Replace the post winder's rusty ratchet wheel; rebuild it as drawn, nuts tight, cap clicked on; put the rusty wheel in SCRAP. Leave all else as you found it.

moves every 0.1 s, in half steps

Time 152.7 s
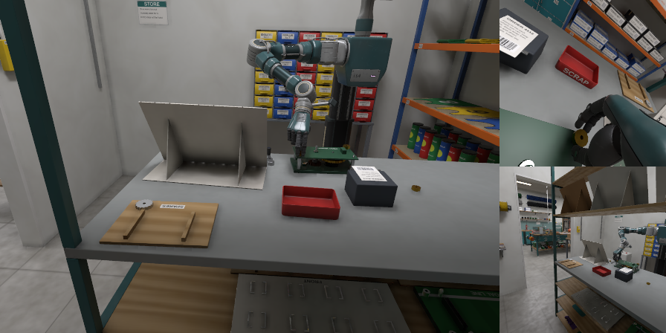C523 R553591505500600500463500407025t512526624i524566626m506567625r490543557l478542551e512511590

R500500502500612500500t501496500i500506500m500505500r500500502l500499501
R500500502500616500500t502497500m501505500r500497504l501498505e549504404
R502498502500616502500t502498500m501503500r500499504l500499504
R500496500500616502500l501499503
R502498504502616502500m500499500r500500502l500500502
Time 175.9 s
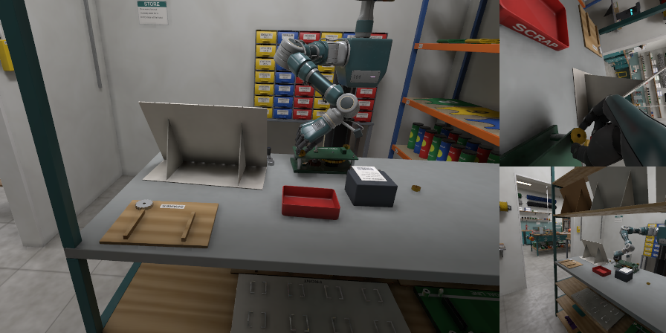C523 R553591503472585544416500446010t515530624i515565625m506543569r490540562l479539556e540509552

R502480502m500500497r500500497l500500498
R502470502
R502466502m500500497r500501497l500501498
R502466502
R502474502m500500497l500501498
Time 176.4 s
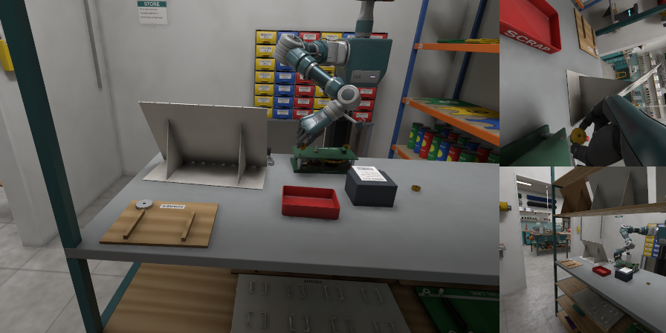C523 R553584503472585544416500446010t515530624i515565625m506544565r490541558l479540553e539506553

R502484502m500501498r499501498
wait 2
Rm500501499r500502499l500501499
R502498502498500500500
R500498496492500496500
R496496492483500489500
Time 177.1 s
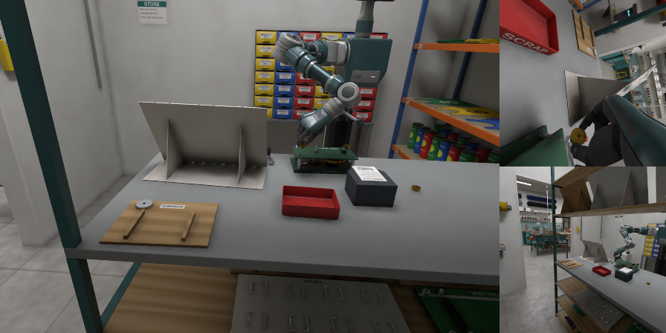C523 R553583502473587542416500446011t515530624i515565625m506545563r490543556l478541551e538505554

R495496488475500485500
R493496484469500480500
R493496482467500478500
R491496482467500478500
R493496480467500480500
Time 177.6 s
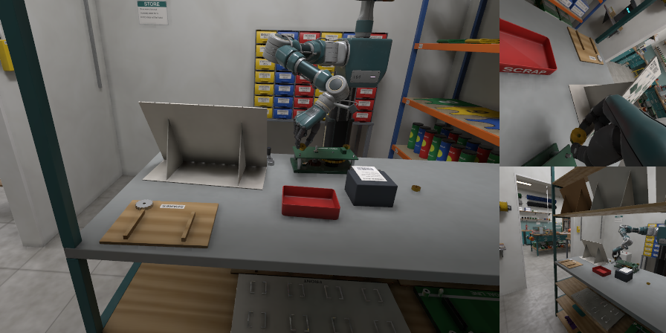C523 R551583496489598517416500446011t515530624i515565625m506545563r490543556l478542551e529505563

R493496482467500480500
R493498482467500478500
R491498482465500478500
R491498482465500480500
R493498484467500480500
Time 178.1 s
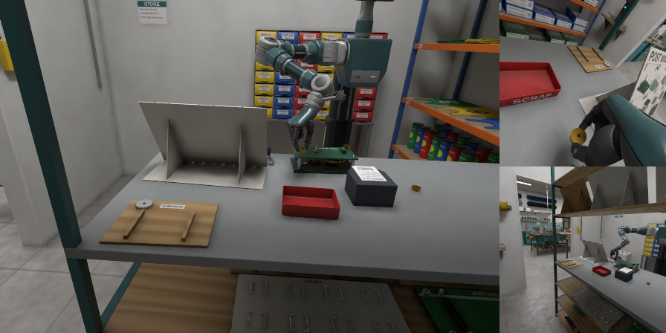C523 R549583489508599487416500446011t515530624i515565625m506545563r490543556l478542551e521508574

R493500482467498478500e478510535
R493504484469498480500
R495516488475500485500t500514496
R498530494484500491500
R500542498492500496500
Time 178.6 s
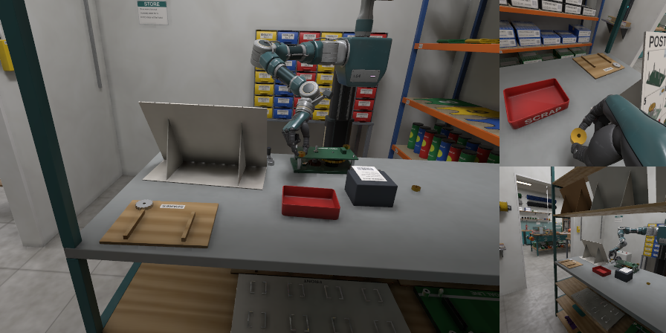C523 R548586484522591465416500446011t514530624i515565625m506545563r490543556l478542551e517511580

R502550500
R502556502
R502554504
R500554504
R502552502
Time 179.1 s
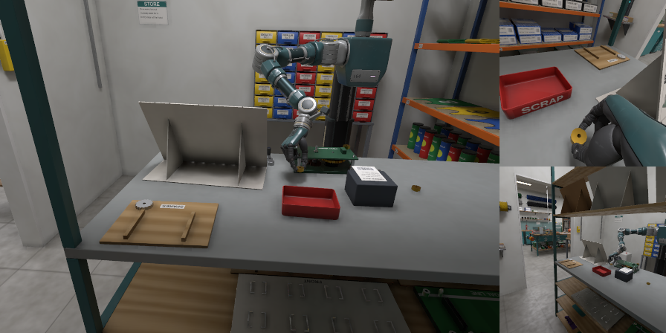C523 R548600484523591464416500446011t514530624i515565625m506545563r490543556l478542551e519517577

R502542502
R502530502e511510485
hold
R502502502
hold
hold
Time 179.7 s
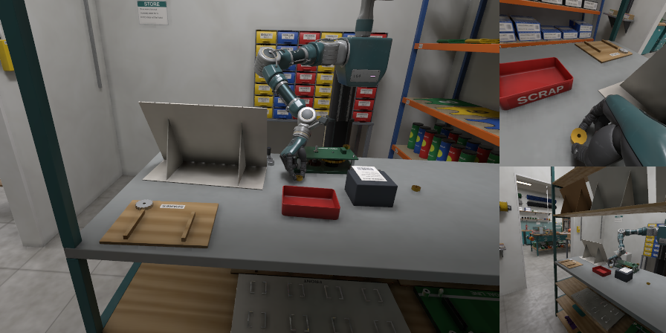C523 R548607484523591464416500446011t514530624i515565625m506545563r490543556l478542551e521519574

R502500502t501513497i502488497
R502504502t501512497i502489497
R502506502t501511497
R502504502t501508498i501492498
Rt500503499i500497499
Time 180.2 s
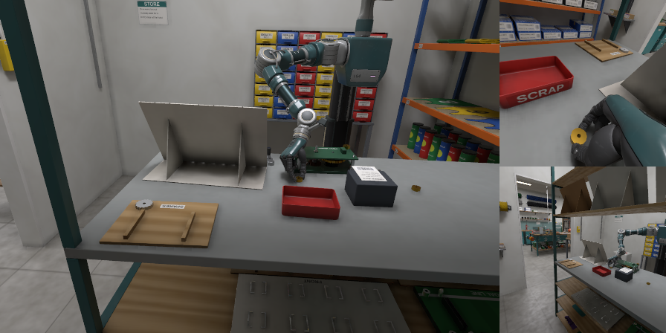C523 R548609484523591464416500446011t514529624i515566625m506545563r490543556l478542551e521520574

Rt500499500i500501500
Rt500499500i500501500
Rt500498500i500502500
Rt500498500i500502500
Rt500493500i500505500m500499502r500499501l500499501
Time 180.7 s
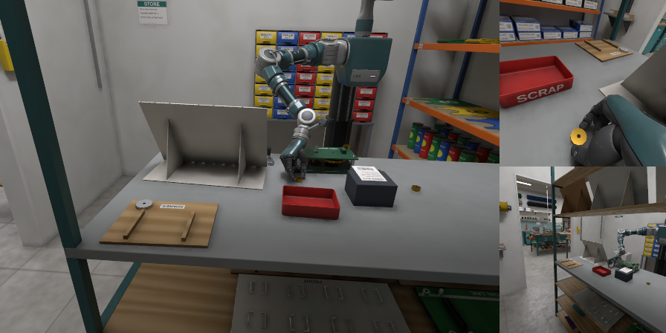C523 R548609484523591464416500446016t514526624i515569625m506545563r490543556l478541551e521520574

Rt501491500i500507500m500499505r500499502
Rt501493500m500500506r500498506l501498505
Rm500500506r500499504l501499504
Rm500500506r500497504
Rm500499505r500498504l500500502
